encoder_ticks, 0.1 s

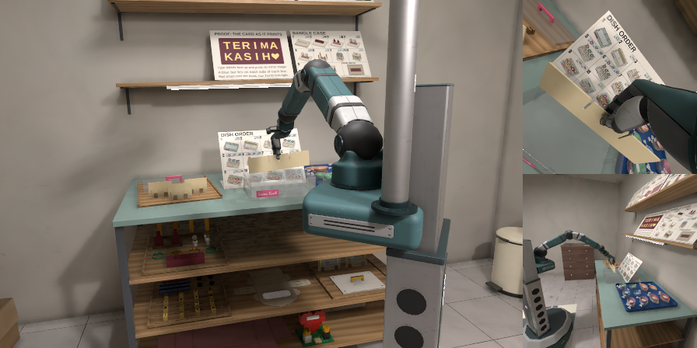R joints 49 52 67 19 -5, 564 -559 176, 2 -11 -99, 71 -70 10, 0, tips 15 41 124, 20 52 126, 5 53 125. Torso joints 645. Base. Camera -176 937 466, 47 -85 -22, -88 -48 -3
2604,2641,2807,2259,1987,0,15,41,124,20,52,126,5,53,125,645,0,0,2048

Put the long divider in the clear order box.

2603,2672,2770,2263,1978,0,18,68,110,19,33,116,5,43,120,645,0,0,2048
